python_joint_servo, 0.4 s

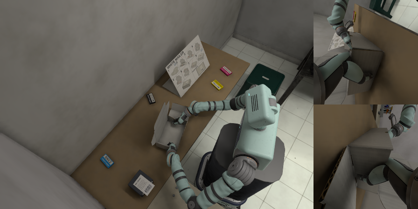R joints 15 19 -22 100 54 -50 -67, 501 -95 26, 73 0 -68, 6 100 7, 0, tips 13 36 104, 16 45 105, 4 46 104. L joints 35 49 -52 100 75 -37 -50, 477 120 25, 54 -8 -84, 4 100 -7, 5, tips 13 -29 103, 18 -46 102, 4 -47 102. Torso joints 286. Base. Camera 260 633 1542, 24 -46 -86, -93 -36 -6
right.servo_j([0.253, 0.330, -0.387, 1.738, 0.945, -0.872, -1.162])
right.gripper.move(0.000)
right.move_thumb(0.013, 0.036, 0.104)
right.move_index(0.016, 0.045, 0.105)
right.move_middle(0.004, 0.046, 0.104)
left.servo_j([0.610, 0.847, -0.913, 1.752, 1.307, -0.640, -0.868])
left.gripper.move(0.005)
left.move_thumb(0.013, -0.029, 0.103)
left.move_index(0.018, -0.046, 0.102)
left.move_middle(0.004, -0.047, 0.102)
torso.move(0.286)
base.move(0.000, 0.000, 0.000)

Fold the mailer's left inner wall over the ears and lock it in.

right.servo_j([0.248, 0.335, -0.393, 1.723, 0.952, -0.836, -1.200])
right.move_thumb(0.019, 0.066, 0.086)
right.move_index(0.016, 0.025, 0.093)
right.move_middle(0.004, 0.037, 0.100)
left.servo_j([0.562, 0.837, -0.842, 1.619, 1.996, -0.626, -1.583])
left.gripper.move(0.000)
left.move_thumb(0.016, -0.061, 0.087)
left.move_index(0.017, -0.035, 0.098)
left.move_middle(0.004, -0.041, 0.100)
